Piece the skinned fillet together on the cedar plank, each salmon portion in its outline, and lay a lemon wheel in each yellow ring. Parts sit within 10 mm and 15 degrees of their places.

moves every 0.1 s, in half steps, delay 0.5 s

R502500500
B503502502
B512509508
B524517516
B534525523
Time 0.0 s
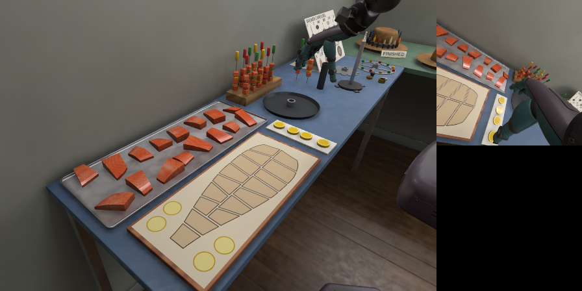C535 R570570444500600500436500577097t515488623i521606624m504606625r487607622l472604602e635472365

R492502501 B542531528
B546535531
B548536532
B546535531
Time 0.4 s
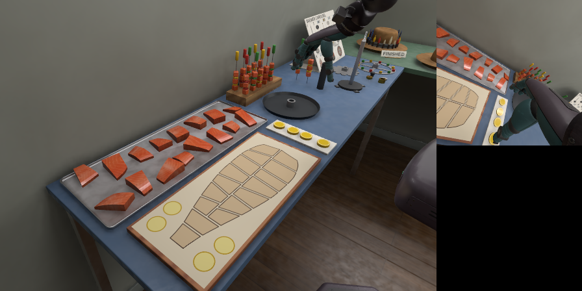C535 R565570444500600500435500576097t515488623i521606624m504606625r487607622l472604602e632472365

B542531529
B534525524
B525518517
B514510509
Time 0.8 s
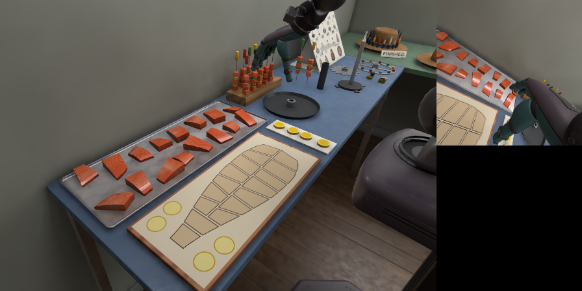C535 R534570442500600500429500570097t515488623i521606624m504606625r487607622l472604602e610472369

hold
hold
hold
hold
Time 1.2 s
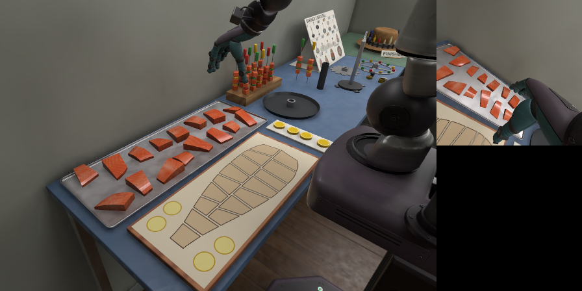C535 R505570437501600500423501564097t515488623i521606624m504606625r487607622l472604602e586472371

hold
hold
hold
hold
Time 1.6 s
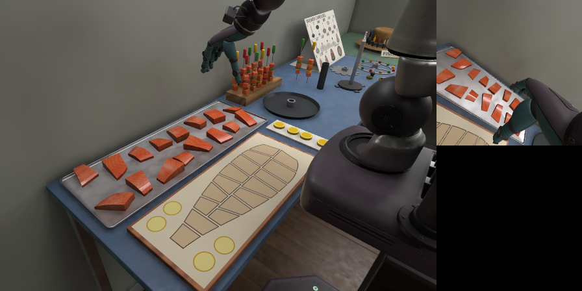C535 R503570436500600500423500563097t515488623i521606624m504606625r487607622l472604602e582472371

hold
Ri501500500r500494501l500499500
Ri502500500m501500500r500467498l502482507
Rm502500500r502439474l505451500
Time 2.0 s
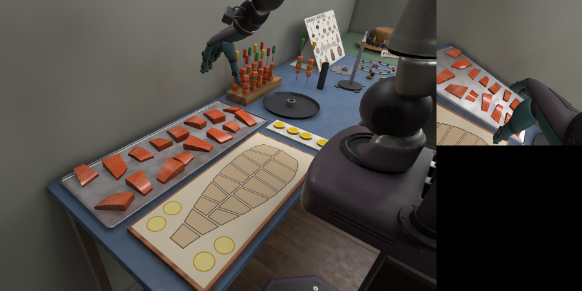C535 R503570436500600500423500563097t515488623i521606624m504606625r487607622l472604602e582472371

Ri502500500m502500500r502446453l507438474
Rr504471452l505458454
Rr502493474
Rr500499492l501500481
Rr500500495l501501493
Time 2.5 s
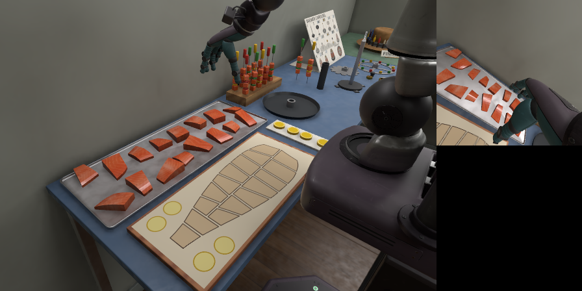C535 R503570436500600500423500563097t515488623i522605624m505606625r487583622l473593607e582472371

R502500500
R498500502500500502500r500501497
R489502505499502506500
R481504512497504510500r500500499l500499500
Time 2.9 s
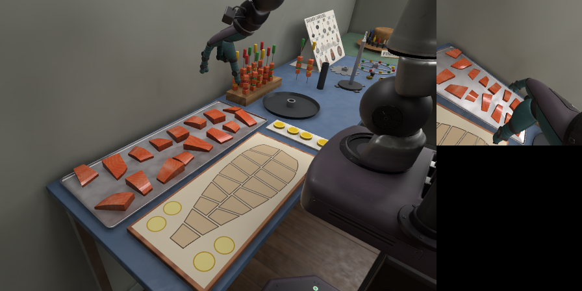C535 R503570436500600500423500563097t515488623i524605624m506606625r490540571l478539565e582472371

R470506519496508514500
R461510528496512516500
R453512537496516520500
R452518547496520522500e451508541
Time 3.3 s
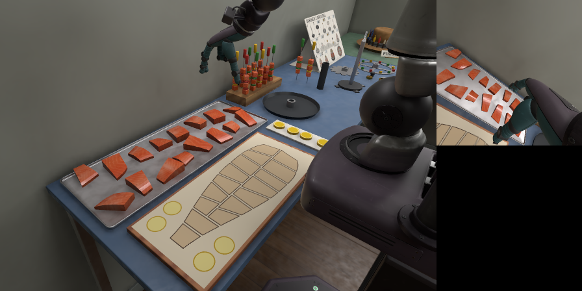C535 R502570436500600500423500563097t515488623i524605624m506606625r490540567l479540560e582472371

R451522559497526524500e445512544
R456528569499532524500e438516547
R462536582501538522500e434520553
R475544592504544519500e429526556
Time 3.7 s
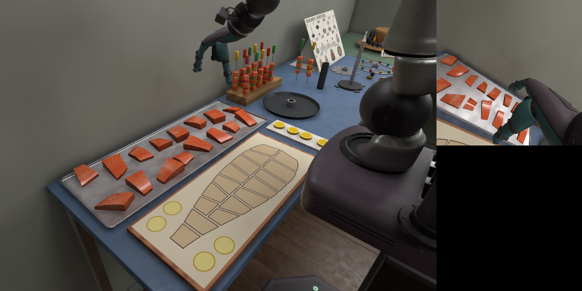C535 R496572440492600498426496567097t515488623i524605624m506606625r490540566l479539560e578472374

R489554599504548515500e427532560
R506566603503554508500e427538560
R524576603504560504500e429544560
R541582597502564498500e433548561
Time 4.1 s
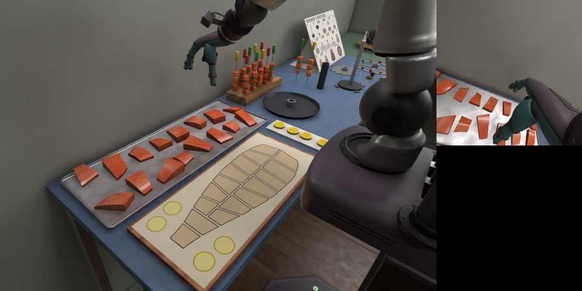C535 R487576449479598498438488578097t515488623i524605624m506606625r490540566l479539560e569474381

R556584587501566494500e437550559
R568584574499568492500e443550556
R574582561495568489500e451550555
R575578545491568489500
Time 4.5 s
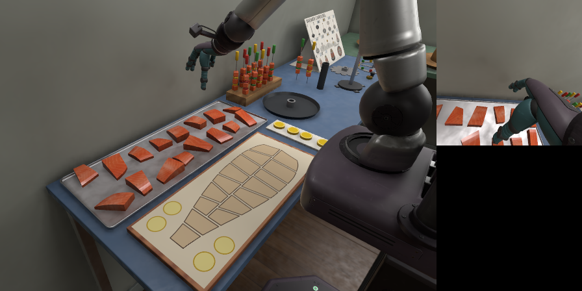C535 R485585466472596507463483591097t515488623i524605624m506606625r490540566l479539560e557479391

R575574527487566488500
R571568510483562488500
R563562497481556490500
R554556488479550492500
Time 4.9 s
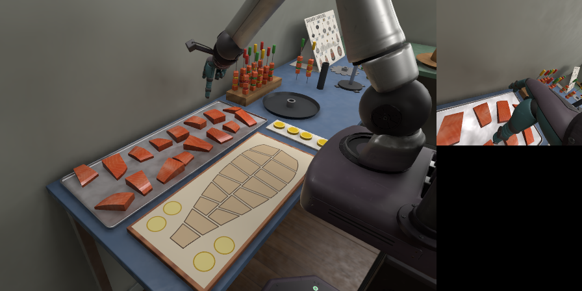C535 R494599482479596516499483599097t515488623i524605624m506606625r490540566l479539560e546487401

R545550479479544494500e488532533
R537542476481536494500
R527532477485528494500
R520522482488520497500
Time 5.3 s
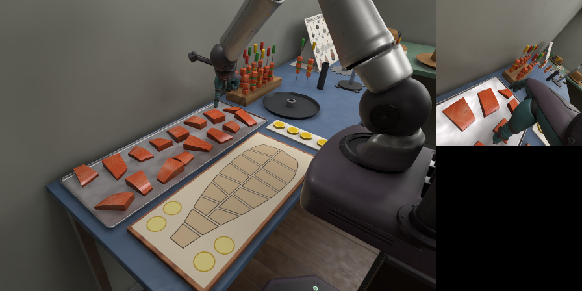C535 R506611486492599515534489593097t515488623i524605624m506606625r490540566l479539560e541494409

R513512489492512497500
hold
R502502496
hold
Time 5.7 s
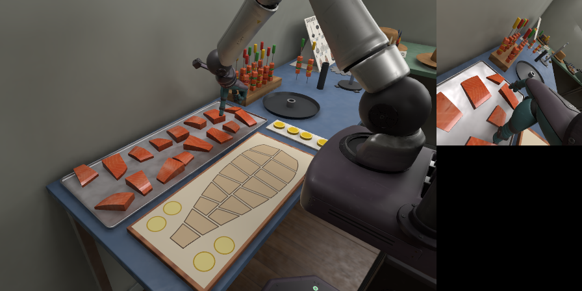C535 R514620483498600504556497583097t515488623i524605624m506606625r490540566l479539560e539499415

hold
hold
hold
hold
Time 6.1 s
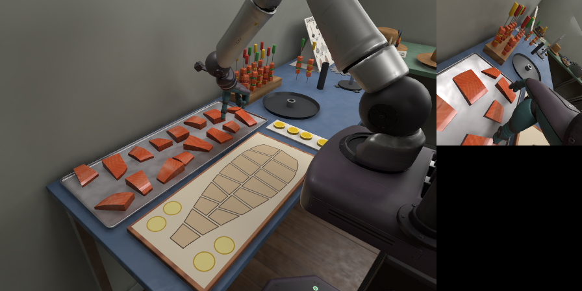C535 R516622481500600500562500579097t515488623i524605624m506606625r490540566l479539560e539501417

hold
R504496498
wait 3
R502504500t500502501i500497501m500498500
R502510500t500512501i500485501m500488500
R504518500t500511501
R504520498500502502500t500513501i500489500m500488500
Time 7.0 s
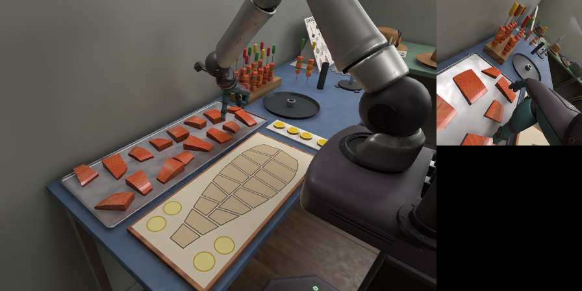C535 R516622481500600500562500579097t515488623i524605624m506606625r490540566l479539560e539501417

R504524498t500512500i500491500m500488500
R504526498t500511500i500496500m500489500
R504528498t500504500i500496500m500495500
R504528500i500500499
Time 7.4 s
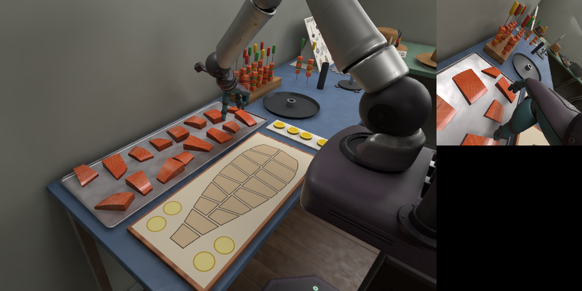C535 R516623481500600500562500579087t515495624i524595626m506599625r490540566l479539560e539502417

R504530500t500505500i500497500m500498500r500500499l500500499
R504532500t500502500i500498500r500501500l500501500e481524506
R502534500500502500500t500502500i500497500r500501500e479526506
R502538498t500499500i500499500r500500501l500500501
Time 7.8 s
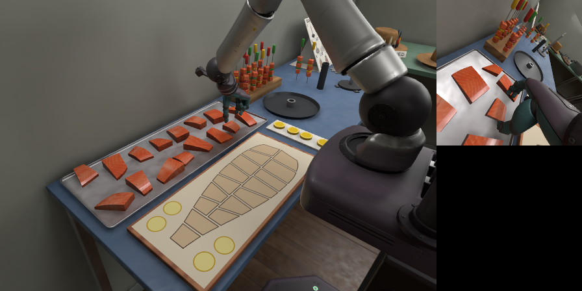C535 R516627481500600500562500578061t515509625i524585626m506585625r490540566l479539560e537504419

R500536498
R502532498i500501500
hold
hold
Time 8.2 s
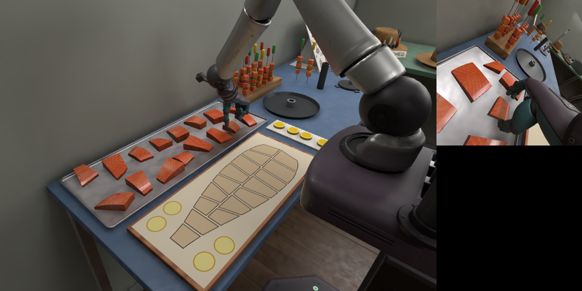C535 R516632481500600500562500578057t515512625i524583625m506583625r490540566l479539559e535507420

R502506498
Rm500501500
hold
hold
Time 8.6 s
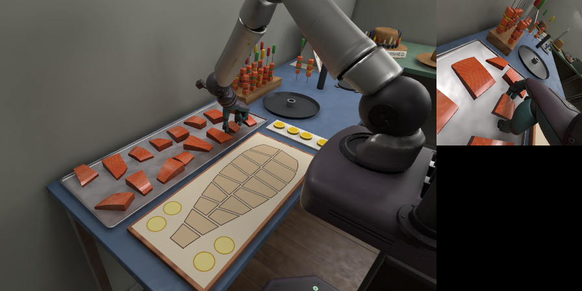C535 R516638481500600500563500578057t515511625i524582625m506582625r490540567l478539560e532511421

R502502498m501501501
R502498498t500501499
R502496498m501502501
hold
Rt500499500
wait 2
Rm499499500
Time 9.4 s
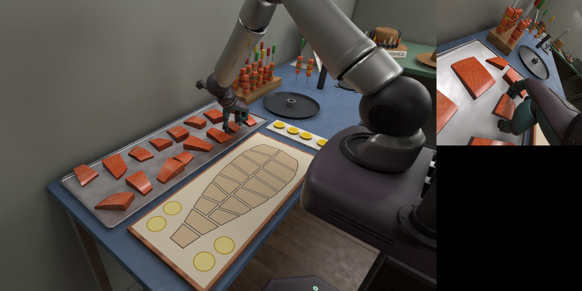C535 R516638481500600500563500578057t515511624i524583625m507582625r490540567l478539560e532512421

Rt500511500i500489500m499488499
Rt500505500i500498500m499498499r500500499l500500499
Rt500504501i500497500m500496500
Rt500503500i500495500m500495500
Ri500495500m500495500
Rt500504500i500495500m500495500
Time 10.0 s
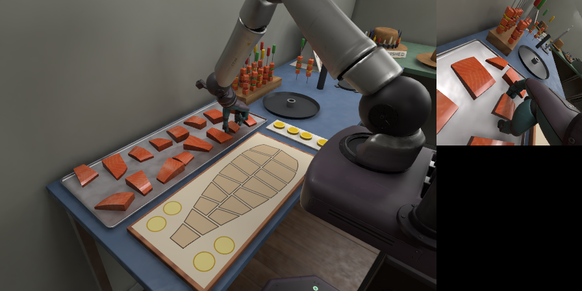C535 R516638481500600500563500578058t515511624i524583625m506583626r490540567l478539560e532511421

Rt500504500
Rt500503500m500498500
Rt500504499i499497499m500498499r500500498l501500499
Rr500500497l501501498
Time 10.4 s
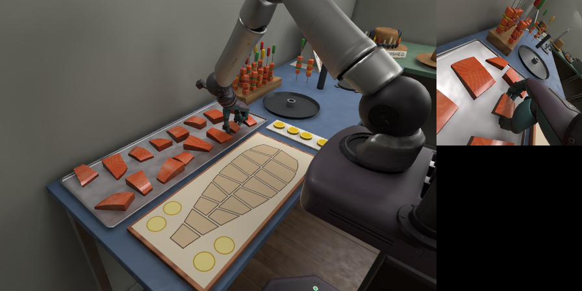C535 R516638481500600500563500578044t515517624i524576626m506575625r490540566l478539559e532511421

Rm500498499
Rt500504500i500497500r500501498l500500498
hold
R502498498r500501499l500500499
R502486498m500498500
R502466498
R501444492500494500500
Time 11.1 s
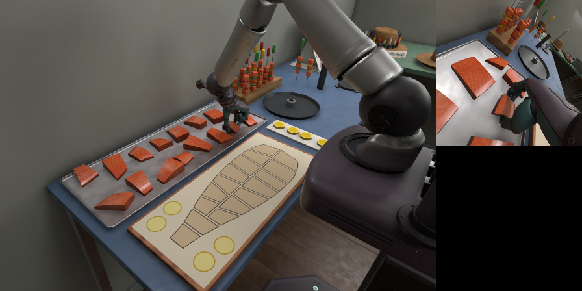C535 R516638481500600500563500578040t515519624i523573625m506572625r490540563l479540557e532511421

R498430482500482500500
R493426457504460498500
R484432426511432495500
R481446403517416494500i500497500e495430389
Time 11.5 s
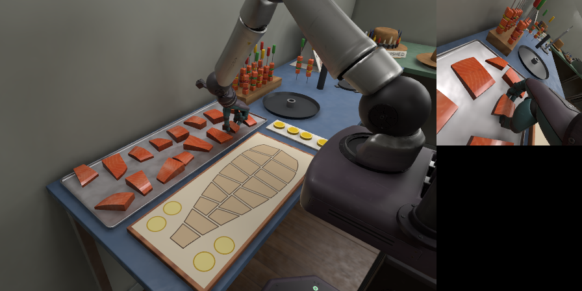C535 R516637481500600500563500578039t515519625i524573625m506572625r490541562l479540556e532511421

R481466399519416494500t500504500e477450383
R485480406521422496500m500498500e477468401
R488490412521428496500t501505499e496478443
R489494416522430501500i500497499m500497499e517484492
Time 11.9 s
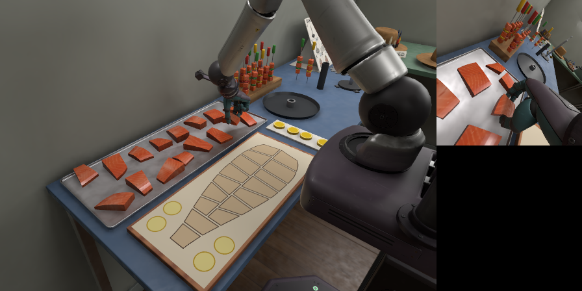C535 R516626477500600501552499586039t515519625i524572625m506572625r490541562l479540556e537503417

R487498418524430503500e524492519
R484498416523424509500e518502532
R479500403525412511500m500498500e509512541
R478500391520402514500
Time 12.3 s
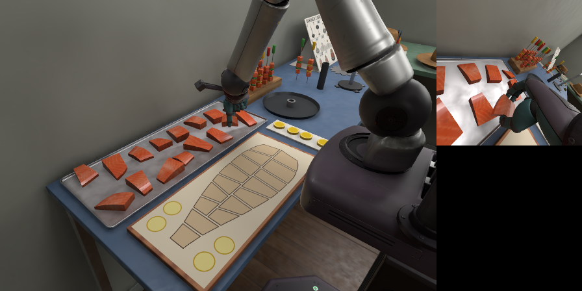C535 R512620462500599513507487599038t515519625i524572626m506572625r490541562l479540556e535493399

R476500378515392514500
R476498374505386511500
R474498374498384502500t500505500
R476498376493384491500
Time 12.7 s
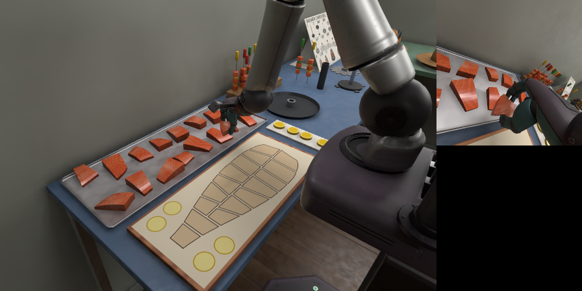C535 R510620449492596526468473591037t515520624i524571625m506571625r490541562l479540556e538491398

R475498380492386479500
R475498384495388471500t500504499
R475498386502388464500
R474498390510390463500t500503500e505474452
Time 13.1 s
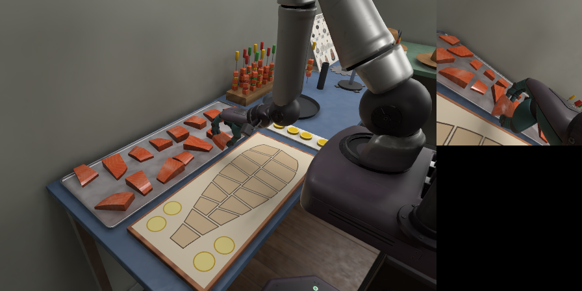C535 R505620429471593521424464554037t515520624i524571625m506571625r490541562l479540556e539494406

R472502390516390466500t500504500r500500501l500500501e484484448
R472508392519392474500t500505500e464498450
R475518403516402482500
R481528417511420489500t500504499
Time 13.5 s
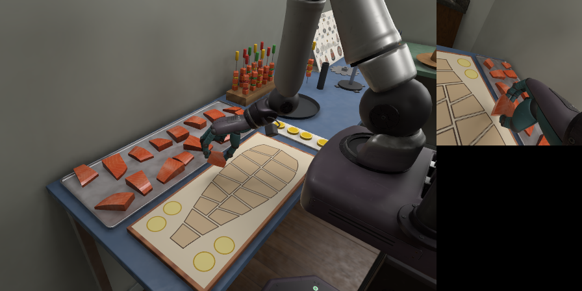C535 R501619407475597498403475497037t515520624i524571625m506571625r490541562l479540556e545490406

R488532442507444495500
R496528465502468498500t500503499
R500518486500484500500r500499501
Rt501504500
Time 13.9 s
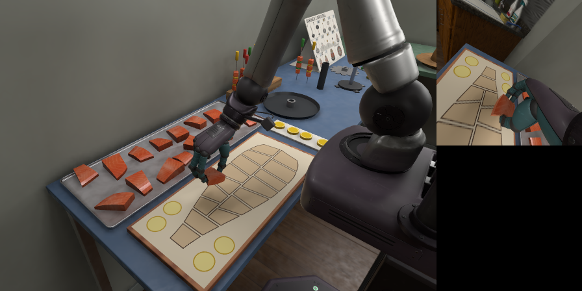C535 R497620388496600497421495439037t515520625i524571625m506571625r490541563l479540557e544487398

Rt501506500i499497500r499500500
Rr500500499
R502498500t500505499l500500499
Rt500504499
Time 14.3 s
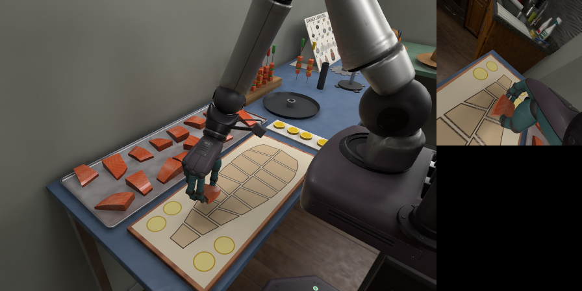C535 R495626379500600500444500417037t515519624i524571625m506571625r490541563l478540557e536491395

R500504502500506502500l501500500
R495510506500512500500t500503500i500498500
R495524506500512500500r500500501l500500501
R498534504500508500500
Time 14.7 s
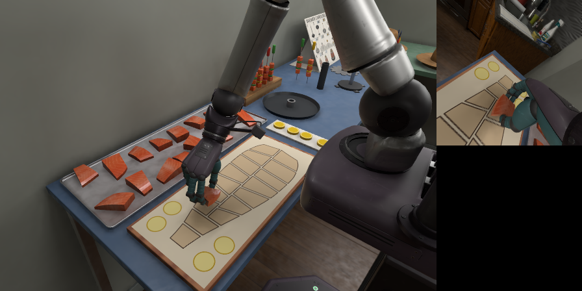C535 R495626378500600500445500416036t515520625i524571626m506571625r490540563l478540557e535492395

R500538500l500499501
R502534500r500500501
R504524500
Rl500500501
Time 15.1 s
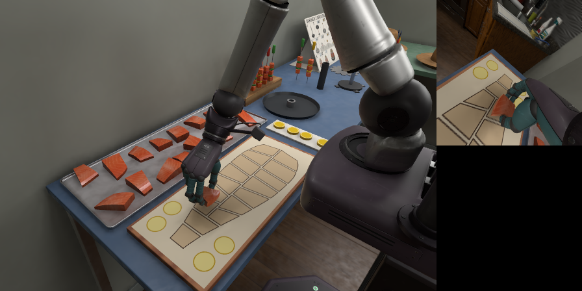C535 R494627379500600500442500419037t515519625i524571626m506571625r491540563l479540557e534492396

hold
R502500500
hold
hold
